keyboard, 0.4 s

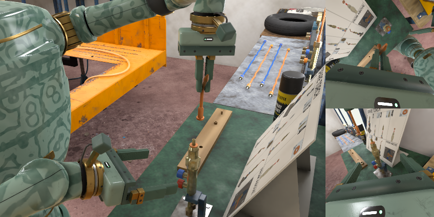R -18 394 466, 85 26 46, 48 0 -88, 110. L 85 269 596, -2 100 -5, -100 -2 -3, 6. Base. Camera 602, 0 48 88, 100 1 0

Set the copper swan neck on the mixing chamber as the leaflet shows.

L> a22 r23 s61 e22 x2
